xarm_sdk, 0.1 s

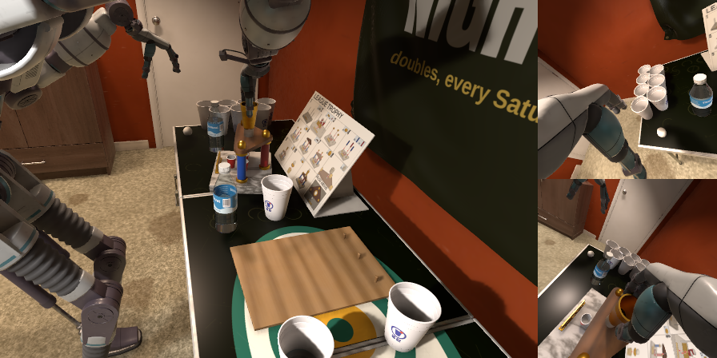R 582 181 259, 0 2 -100, 19 98 2, 61, tips 21 17 153, 34 98 155, 9 99 155. L 314 581 284, 2 2 -100, -87 -50 -3, 119, tips 21 14 152, 30 -130 154, 6 -130 154. Base. Camera 333 -846 624, 26 81 -52, 96 -28 5
right.set_servo_cartesian([581.5, 180.8, 259.3, 179.1, 0.1, 169.0])
right.set_gripper_position(436)
right.move_thumb(21.2, 17.4, 153.3)
right.move_index(34.2, 98.4, 154.5)
right.move_middle(8.9, 99.3, 154.7)
left.set_servo_cartesian([314.3, 580.9, 283.8, -178.5, 0.5, -60.0])
left.set_gripper_position(850)
left.move_thumb(21.4, 13.5, 151.9)
left.move_index(29.9, -129.6, 153.6)
left.move_middle(5.8, -130.1, 154.5)
base.move(0.0, 0.0, 0.0)

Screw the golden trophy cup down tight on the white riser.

right.set_servo_cartesian([581.6, 180.6, 259.9, 179.1, 0.0, 169.5])
right.set_gripper_position(430)
right.move_thumb(21.3, 19.2, 153.3)
right.move_index(33.7, 96.8, 154.6)
right.move_middle(8.9, 97.7, 154.7)
left.set_servo_cartesian([314.2, 580.9, 284.0, -178.5, 0.5, -60.0])
